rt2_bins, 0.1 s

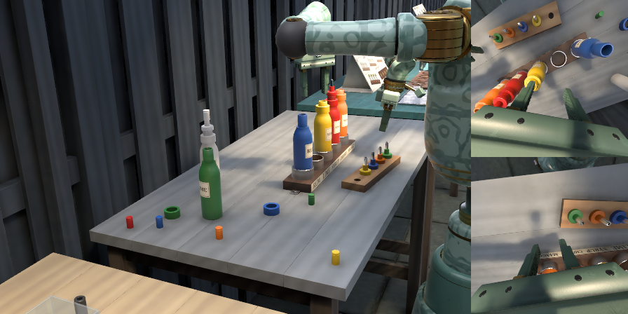R 382 -93 104, 17 10 -98, -46 89 1, 38. L 465 151 251, 1 -1 -100, 35 94 -1, 57. Base. Camera -558 1363 593, 71 -62 -32, -67 -74 -5

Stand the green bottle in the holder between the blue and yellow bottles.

0 124 138 129 128 128 129 166 127 147 128 128 128 110 123 128 128 128
